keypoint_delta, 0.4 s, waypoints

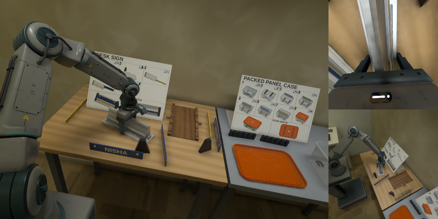R -93 631 718, 0 100 1, -49 0 -87, 76. Camera 1496, 8 57 82, 99 -14 0

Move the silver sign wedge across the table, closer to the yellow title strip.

R492488496492500493507500508
